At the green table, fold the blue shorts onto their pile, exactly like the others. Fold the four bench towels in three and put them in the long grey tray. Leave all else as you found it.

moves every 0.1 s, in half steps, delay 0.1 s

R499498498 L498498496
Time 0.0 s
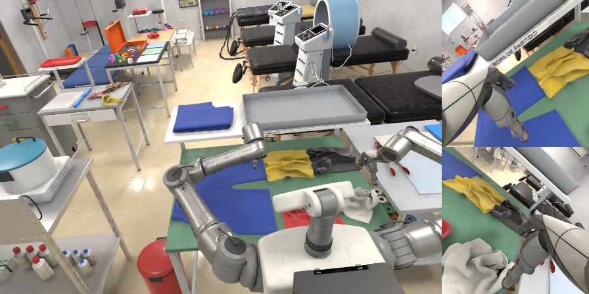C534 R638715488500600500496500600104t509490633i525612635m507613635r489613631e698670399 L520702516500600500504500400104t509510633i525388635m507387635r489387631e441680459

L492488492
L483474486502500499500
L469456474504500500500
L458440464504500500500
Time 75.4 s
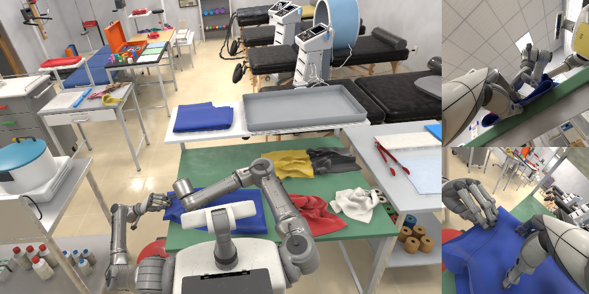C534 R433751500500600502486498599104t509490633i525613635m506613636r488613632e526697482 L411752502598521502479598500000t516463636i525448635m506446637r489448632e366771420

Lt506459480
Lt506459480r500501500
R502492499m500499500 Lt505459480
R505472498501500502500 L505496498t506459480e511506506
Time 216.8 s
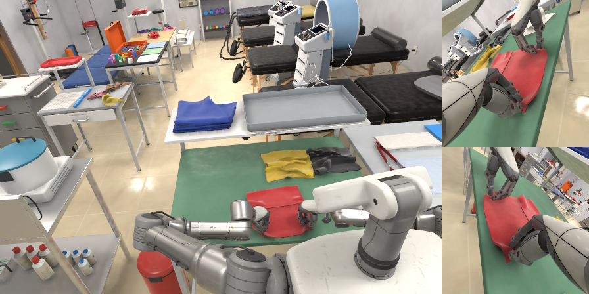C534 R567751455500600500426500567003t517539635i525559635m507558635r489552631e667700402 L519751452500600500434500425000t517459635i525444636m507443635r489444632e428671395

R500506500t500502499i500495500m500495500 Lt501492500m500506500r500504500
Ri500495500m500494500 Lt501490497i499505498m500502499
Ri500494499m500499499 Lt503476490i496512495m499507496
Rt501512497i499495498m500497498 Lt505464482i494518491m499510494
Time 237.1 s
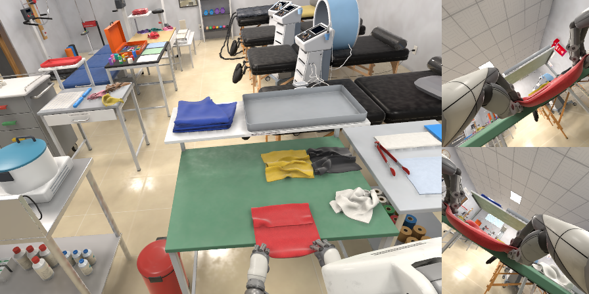C534 R568750422479552583487415551000t517539635i525553635m509557638r489552631e656729326 L519749422521552583487585449000t516462635i525447635m509445636r489449632e451734302

R502482445485502496500t505539481 L503482444486498502500t505460480
R501484447485502496500t505539481 L504484446485498505500t505460480
R503484453488502497500t505539481 L503484453486498504500t505460481e601524407
R503484462488502497500t505539481e506500475 L501478462490498502500t505460480e572512435
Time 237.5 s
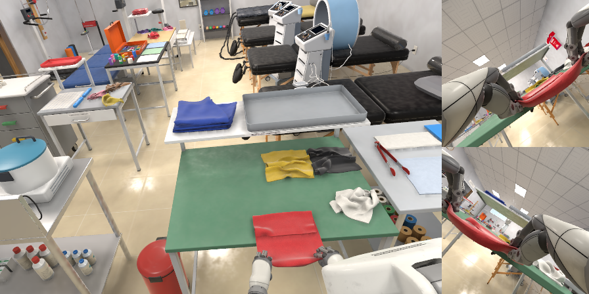C534 R568747411482561577486421560000t517539635i525553635m509557638r489552631e657730316 L520747411519562576486579440000t517461635i525447635m506446636r489449632e467739282

R501482473485502496500t505539481i494479490 L500476476488496503500t505460481e492496488
R497476488482504495500t505539481 L500476489483496506500t505460481e428484541
R495470504479504496500t505539481 L499476503476496506500t505460481
R497464517479504496500t505540481 L499470513476494506500t505460481
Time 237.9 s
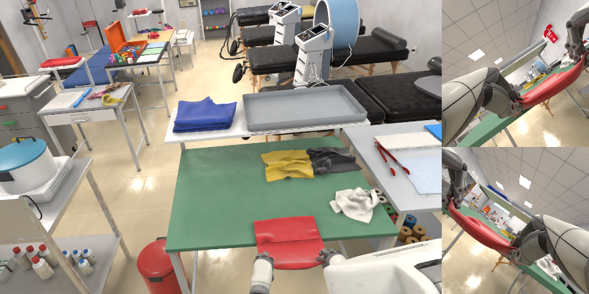C534 R568742408485571568485430570000t516539635i525553635m509557638r489552631e657731315 L519742408516571569485571431000t517461635i525447636m506446636r489449632e457737287

R499462522478506495500t505540481 L502464523476494506500t505460480
R500464524478506495500t505540481 L501464526476494506500t505460480
R499466527478506495500t505540481 L499466527476494506500t505460480
R497470528478506495500t505540480e480490568 L501470526476494504500t505461481
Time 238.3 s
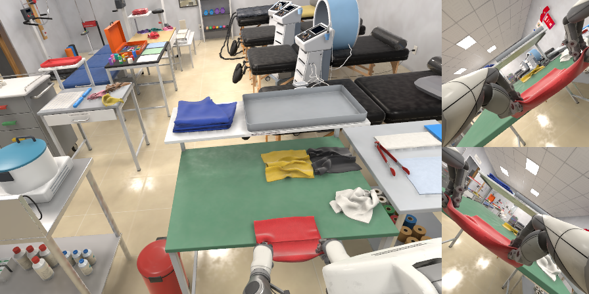C534 R568736413489582556486443581000t516538635i525553635m509557638r489552631e653730325 L519736413510582556486557419000t517461635i525446636m506445636r489449632e451734306

R497474528476506495500t505540480e480488568 L500474529476496504500t505461481
R498476529476504495500t505540480 L500476529476496504500t505461480
R498478529477504497500t505540480 L500476530477494503500t505460480
R499478531479506496500t505540480 L499480531477494503500t505460480
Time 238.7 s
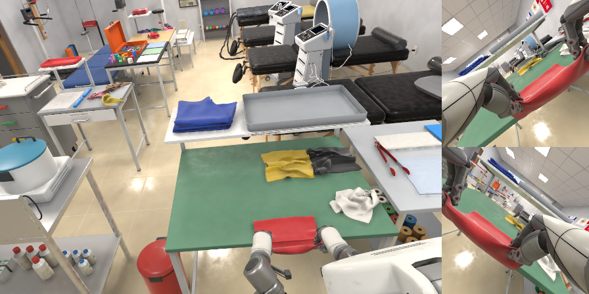C534 R568732419493591542487458590000t516538635i525553635m509557638r489552631e648728339 L519731419507591542487542410000t517461635i525446636m506446636r489449632e452731322

R499482533478506495500t505540480 L499482533477494503500t505461481e511476578
R499486531479504496500t505540480 L500486530480496504500t505461481
R500490524484504498500t505541480 L500488524484496503500t505461481
R499492513490502498500t505541480 L500492515490498502500t505461481
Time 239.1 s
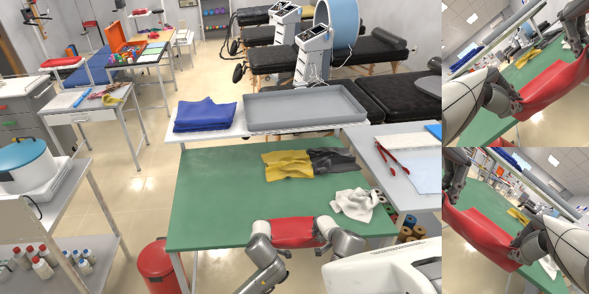C534 R568730426496596528490472595000t516538635i525553635m509557638r489552631e643725349 L519729426504596528490528405000t517461635i525446636m506446636r489449632e454726336

R500494504t505540480 Lt505461480
Rt505541480 L500496500498500501500t505461480
Rt505541480 Lt505461481
Rt505541480 L499498498t505461481
